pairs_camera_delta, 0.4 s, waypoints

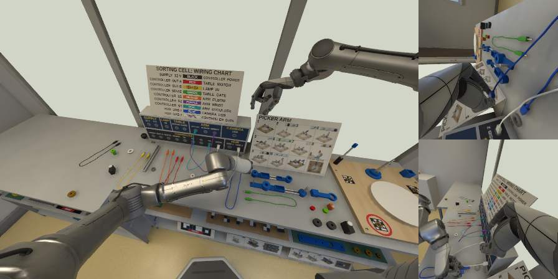R 205 -126 574, -33 82 46, -79 -51 35, 21, tips 14 25 134, 16 77 135, 7 47 80, -11 43 71. L 177 131 728, 26 -1 97, -94 -23 25, 2, tips 16 -38 134, 17 -64 136, 7 -49 67, -11 -46 60. Base. Camera 1500, 0 -72 -70

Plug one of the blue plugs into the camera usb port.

R: rotation rx=+0.2 ry=+0.3 rz=-0.1 grip=-1 thumb thumb_x=-1 thumb_y=+0 thumb_z=+0 index index_x=-1 index_y=+0 index_z=+0 middle middle_x=+0 middle_y=+0 middle_z=+0 ring ring_x=+0 ring_y=+0 ring_z=-1 | L: position x=-20 y=-9 z=-92 rotation rx=+4.1 ry=+3.5 rz=-0.3 grip=-2 thumb thumb_x=+4 thumb_y=-34 thumb_z=-16 index index_x=+7 index_y=+36 index_z=-18 middle middle_x=+0 middle_y=+0 middle_z=+0 ring ring_x=+0 ring_y=+0 ring_z=+0 | base forward=+0 left=+0 turn_left=+0.0
